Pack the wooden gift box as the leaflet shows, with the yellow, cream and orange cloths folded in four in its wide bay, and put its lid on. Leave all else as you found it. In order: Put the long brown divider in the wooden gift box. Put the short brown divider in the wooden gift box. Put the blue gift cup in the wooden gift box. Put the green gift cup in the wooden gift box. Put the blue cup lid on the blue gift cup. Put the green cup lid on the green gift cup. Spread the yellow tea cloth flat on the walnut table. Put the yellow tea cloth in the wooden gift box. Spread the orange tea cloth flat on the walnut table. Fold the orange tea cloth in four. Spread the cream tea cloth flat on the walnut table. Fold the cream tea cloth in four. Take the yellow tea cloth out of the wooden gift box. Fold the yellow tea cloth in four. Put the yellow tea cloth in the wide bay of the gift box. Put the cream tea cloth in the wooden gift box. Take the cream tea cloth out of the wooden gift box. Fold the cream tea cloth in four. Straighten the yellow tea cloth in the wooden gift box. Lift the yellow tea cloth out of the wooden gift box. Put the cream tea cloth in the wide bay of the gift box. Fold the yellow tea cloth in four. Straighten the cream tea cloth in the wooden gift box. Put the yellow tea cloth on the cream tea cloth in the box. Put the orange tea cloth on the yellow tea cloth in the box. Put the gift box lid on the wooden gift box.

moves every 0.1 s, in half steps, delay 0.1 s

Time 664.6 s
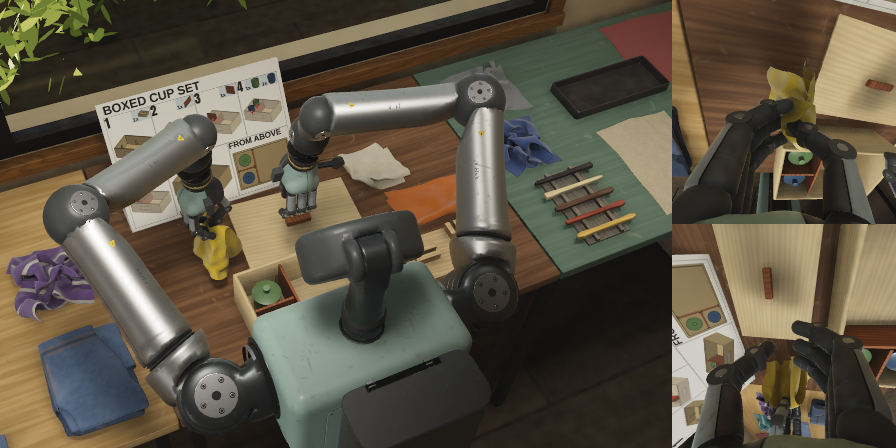C551 R495843543485598512541517411020t500480645i523518647m500518647r477518646e577757530 L452848525506600503587493550000t500512643i523501644m500494647r477499645e415759458

Li500497500r500497500
Li500497500r500497500
Li500496500r500497500
Li500496501r500497500
Li500495501r500496500
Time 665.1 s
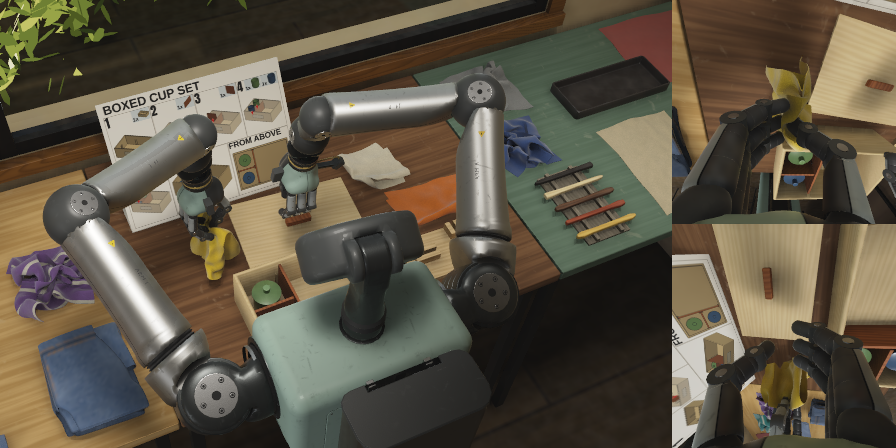C551 R495843543485598512541517411020t500480645i523518647m500518647r477518646e577757530 L452848525506600503587493550000t500512643i523495645m500494647r477495645e415759458

Li500495501r500496501
Li500495501r500495501
Li500495501r500495501
Li500496501
hold
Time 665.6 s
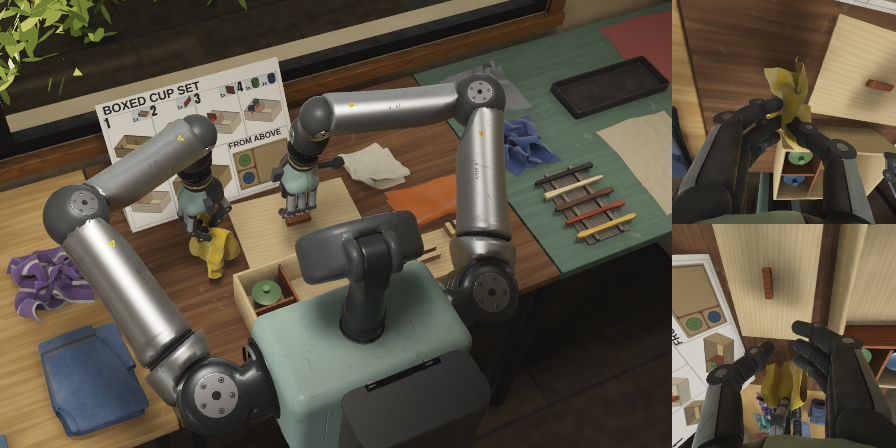C551 R495843543485598512541517411020t500480645i523518647m500518647r477518646e577757530 L452848525506600503587493550000t500512643i523489646m500494647r477488646e415759458

hold
hold
hold
hold
hold
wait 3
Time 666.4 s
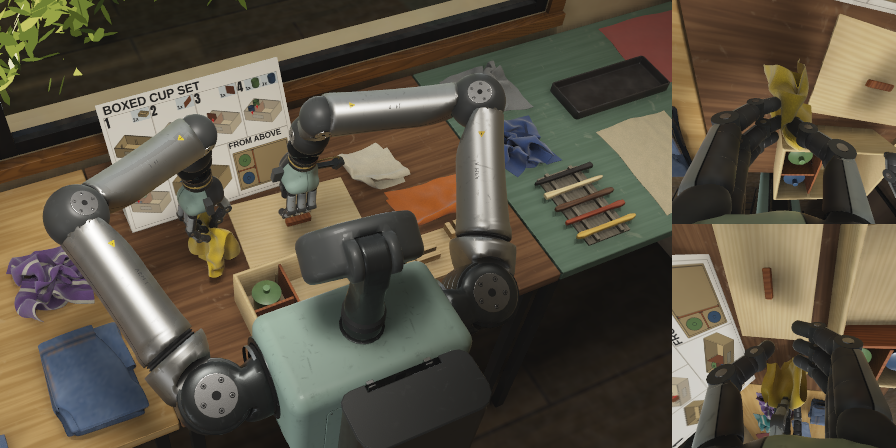C551 R495843543485598512541517411020t500480645i523518647m500518647r477518646e577757530 L452848525506600503587493550000t500512643i523488646m500494647r477487646e415759458

hold
hold
hold
hold
hold
